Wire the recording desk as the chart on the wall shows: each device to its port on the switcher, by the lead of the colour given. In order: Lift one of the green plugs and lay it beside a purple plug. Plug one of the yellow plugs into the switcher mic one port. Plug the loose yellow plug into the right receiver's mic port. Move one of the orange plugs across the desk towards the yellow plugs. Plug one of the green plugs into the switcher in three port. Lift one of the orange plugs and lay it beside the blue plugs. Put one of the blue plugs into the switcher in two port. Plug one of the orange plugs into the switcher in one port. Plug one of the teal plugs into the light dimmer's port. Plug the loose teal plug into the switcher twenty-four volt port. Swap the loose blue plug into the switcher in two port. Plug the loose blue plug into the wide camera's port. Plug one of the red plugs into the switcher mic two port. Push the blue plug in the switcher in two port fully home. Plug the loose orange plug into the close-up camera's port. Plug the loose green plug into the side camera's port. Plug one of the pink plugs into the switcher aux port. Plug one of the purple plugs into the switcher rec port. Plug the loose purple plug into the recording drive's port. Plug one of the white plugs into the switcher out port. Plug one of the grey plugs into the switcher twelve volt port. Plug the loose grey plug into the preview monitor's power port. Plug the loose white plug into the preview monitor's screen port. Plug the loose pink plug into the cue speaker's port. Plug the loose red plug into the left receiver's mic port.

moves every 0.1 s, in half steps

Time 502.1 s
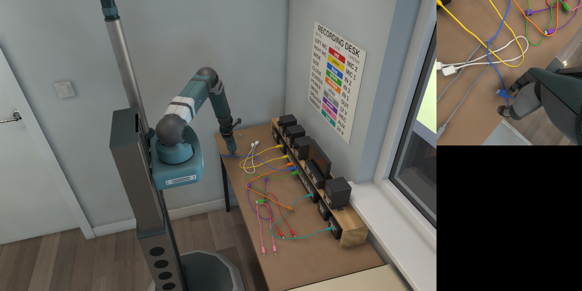C537 R489792625485575564525566429018t515524624i515570626m506543574e472655573

R500498498508464492500
R502498498508464492500
R502498498506464491500
R502498500507466489500
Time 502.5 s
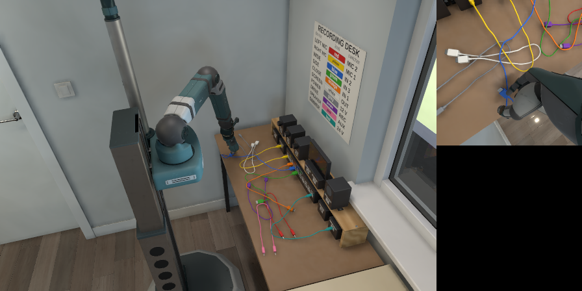C537 R489791625472573563547567443018t515524624i515570626m506543574e473654572

R502498500507466489500
R500498498507464489500
R500498500507464487500
R500498500507466487500
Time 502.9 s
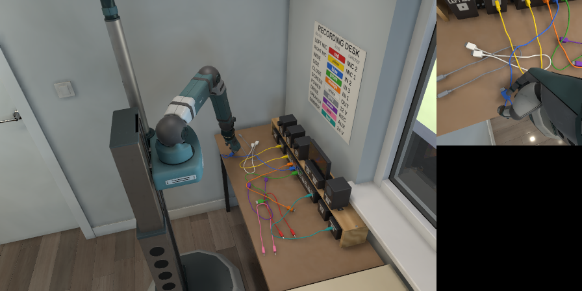C537 R489791624463573558565565461018t515524624i515570626m506543574e474653572

R500498500505466487500
R502496500505466487500
R502496500505466487500
R500498500506466485500
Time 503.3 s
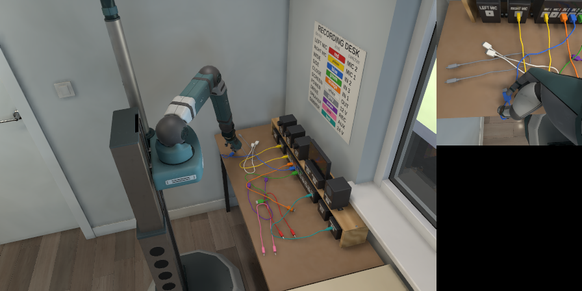C537 R489790624456575550579559481018t515524624i515570626m506543574e475653571

R498498500504466484500
R498496500504466484500
R500496502504466484500
R500498502504468482500
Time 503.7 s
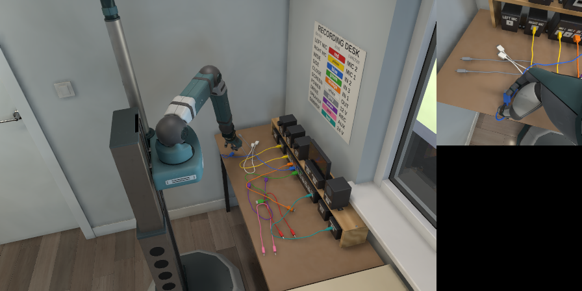C537 R489790624454579541587549504018t515524624i515570626m506543574e475653571

R498498502504468482500
R498498500502468482500
R498496502502468482500
R498496502502468482500
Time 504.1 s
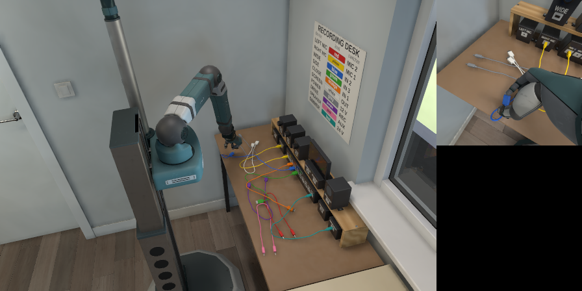C537 R488790624456584531589537526018t515524624i515570626m506543574e475653571

R496498501503468480500
R496500501503468480500
R496500501503470480500
R496498501501470480500
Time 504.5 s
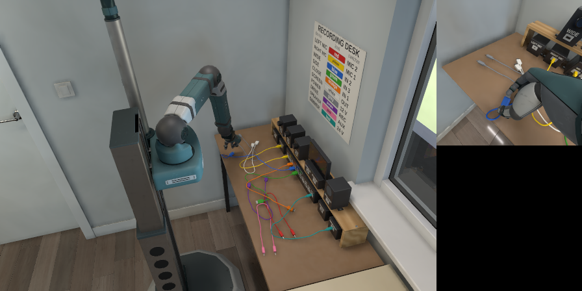C537 R488789624462589523585524547018t515524624i515570626m506543574e475653571

R496500499501470480500
R496500501501470480500
R496500501501470478500
R496500501501470478500
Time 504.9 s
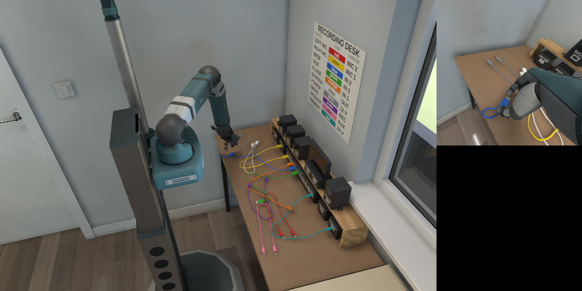C537 R488790624472595516575511566018t515524624i515570626m506543574e474653571

R496502499501470478500
R494502499501470478500
R494502499501472478500
R494502501501472478500
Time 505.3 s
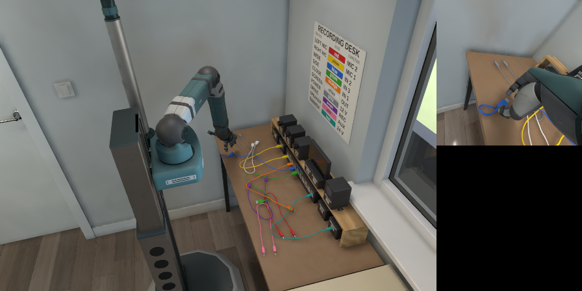C537 R487790623485598512560500580018t515524624i515570626m506543574e473654572

R496502501500472475500
R496502499500472475500
R494502499500472475500
R494502499501472476500
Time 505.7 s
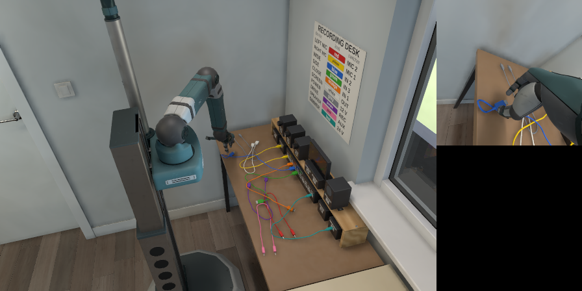C537 R487791623498599510543492590018t515524624i515570626m506543574e472655573

R494504499502472474500
R494504499500472473500
R494504499500474473500
R494504499500474473500
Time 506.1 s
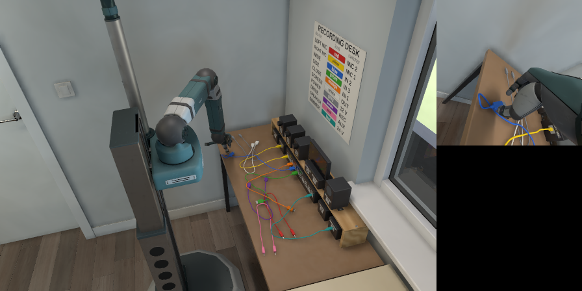C537 R487791623517598512519485597018t515524624i515570626m506543574e471657573

R497504497500474473500
R497502497500476473500
R495504497500476473500
R495504497500476471500
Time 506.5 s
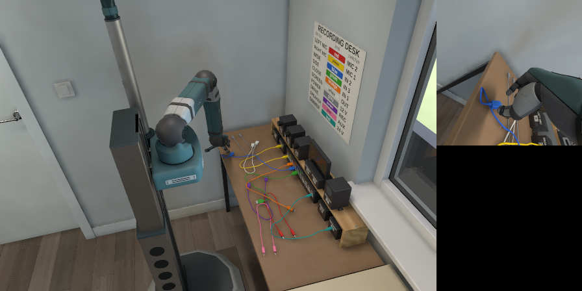C537 R487792623534593517497483599018t515524624i515570626m506543574e469659574

R495506497500476471500
R494506499500476471500
R495506497498476471500
R497504497499476469500
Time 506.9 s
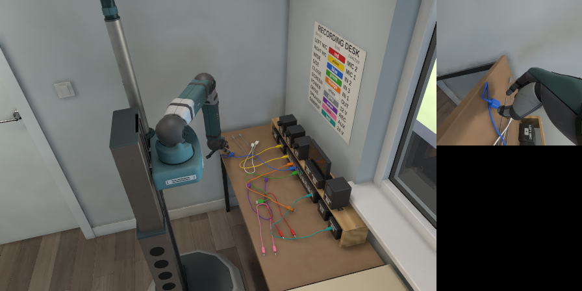C537 R486793623549584524477487596018t515524624i515570626m506543574e468663575

R497504497501478469500
R497506497501478469500
R497506497501480469500
R497506497500480471500
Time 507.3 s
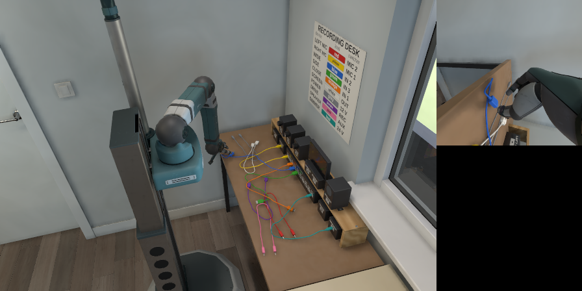C537 R486793622562571533459494591018t515524624i515570626m506543574e466667575

R497504497500484475500
R498502498500488482500
R500502498500494490500
hold
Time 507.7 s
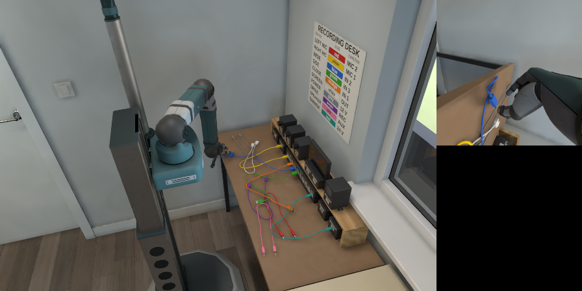C537 R486794622568562539451500587018t515524624i515570626m506543574e466670576

R500500500
hold
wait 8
R509500514
R520502527500502500500
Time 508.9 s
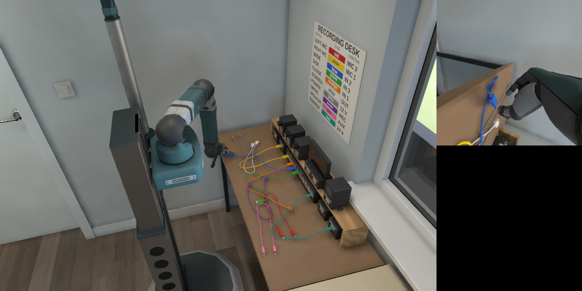C537 R486794623569562539451500587018t515524624i515570626m506543574e466670575

R522504530
R517502524500502500500
R509500514
hold
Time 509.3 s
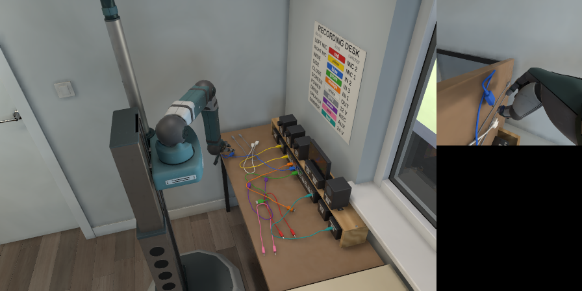C537 R490794628569562538452500588018t515524624i515570626m506543574e467671575

hold
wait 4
R506516501t500502500i500496500
R510532502500502500500t501506499i501492498m500501498
R510534500t500501500i500499500m500501500
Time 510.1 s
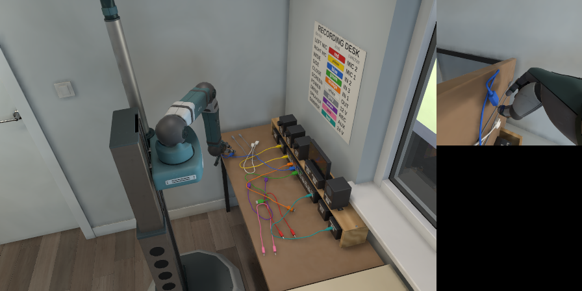C537 R491798629569562537452500588014t515526624i515566625m506543574e467675575

R506528499
R502522500
R500518500
R500510500
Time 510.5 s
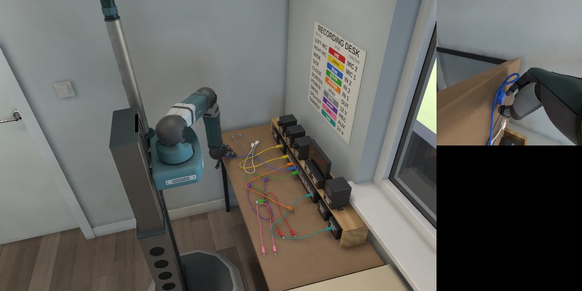C537 R492803629570562537453500588016t514525624i515568626m506544574e468680574

hold
hold
Rt500504500i500494500
hold
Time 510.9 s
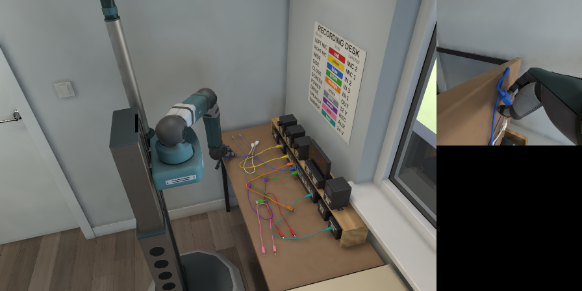C537 R492803629570562537453500588015t515526624i515567626m506544574e468680574

Rt500504500i500494500
Rt500504500i500493500
Rt500504500i500494500
Rt500504500i501493499
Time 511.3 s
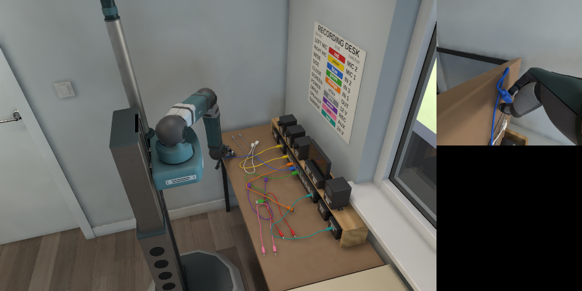C537 R492803629570562537453500588005t515531624i516559626m506544574e468680574

Rt500504500i501493499
Rt500504500i501494500
Rt500504500
Rt501506498i501495497m500500499
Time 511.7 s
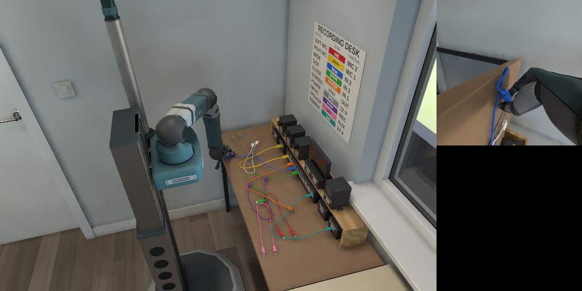C537 R492803629570562537453500588002t515533625i516555626m506544574e468680574

Rt501513495i502487494m500500497
Rt502519493i503483492
Rt502516494i503486494m500500497
Rt502514495m500500497
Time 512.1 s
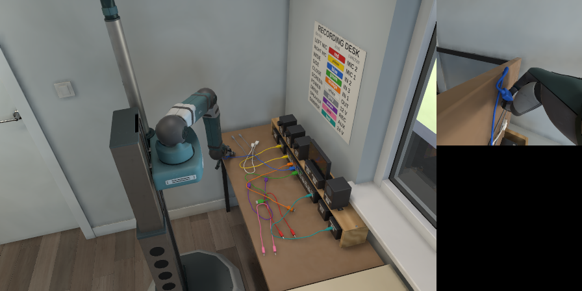C537 R492803629570562537453500588000t515538623i518550624m506544571e468680574

Rm500500497
Rm500500497
hold
Rt504513496m501500497
